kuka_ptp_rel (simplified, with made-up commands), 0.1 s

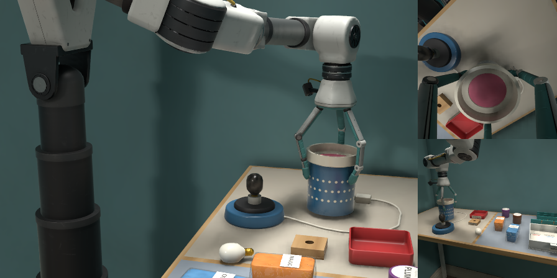R joints 66 -5 -90 69 67 -84 46, 556 175 88, 0 -1 -100, 88 48 0, 92, tips 0 -53 199, 46 27 199, -44 27 199. Torso joints 496. Base. Camera 823 -1137 505, -37 89 -25, 92 38 -1

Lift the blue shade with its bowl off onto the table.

PTP_REL {A1 -0.10, A2 -0.26, A3 -0.09, A4 -0.67, A5 0.04, A6 0.24, A7 -0.33}
GRIP(77.6)
